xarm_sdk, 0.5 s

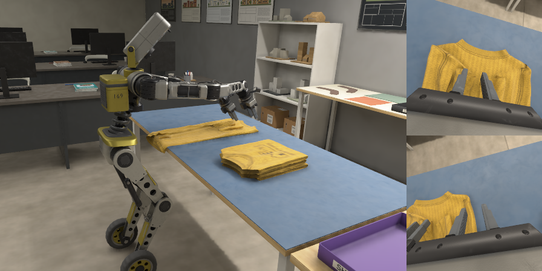R 702 -170 121, 50 0 -87, 0 -100 0, 34. L 694 20 56, 56 0 -83, 1 -100 0, 31. Base. Camera -471 -1730 646, 45 83 -32, 88 -47 3
right.set_servo_cartesian([701.6, -169.9, 120.9, 179.9, -30.0, 0.2])
right.set_gripper_position(261)
left.set_servo_cartesian([694.4, 20.2, 55.6, 179.7, -34.1, 0.6])
left.set_gripper_position(239)
base.move(0.0, 0.0, 0.0)

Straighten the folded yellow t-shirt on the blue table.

right.set_servo_cartesian([701.6, -169.8, 120.8, 179.9, -30.0, 0.2])
left.set_servo_cartesian([695.3, 16.3, 26.0, 179.8, -34.2, 0.5])
base.move(-0.1, 0.0, 0.0)
